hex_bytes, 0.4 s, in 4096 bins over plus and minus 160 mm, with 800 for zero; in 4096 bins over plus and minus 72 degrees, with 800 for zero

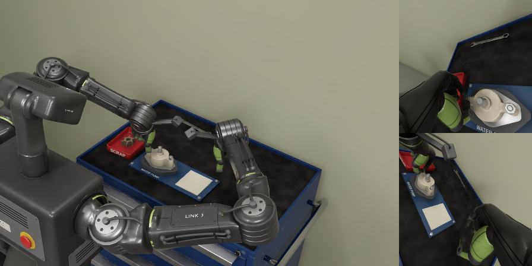R 115 1008 1218, 0 100 -1, 5 1 100, 10, tips 17 29 107, 18 64 108, 6 44 74, -10 40 66, -21 39 60. L -104 1092 1391, 0 100 0, 5 0 -100, 2, tips 18 -34 106, 19 -58 107, 7 -43 72, -10 -40 64, -21 -39 58. Base. Camera 2111, 3 59 81, 100 -6 0

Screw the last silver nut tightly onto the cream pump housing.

8058047FF800800800E768008008008008008008008008008008008008008008008197EE7FE7F47FED65FFF8067B07DF80E83F7E48048017CD8017F77BF7FD7F37D8800800800
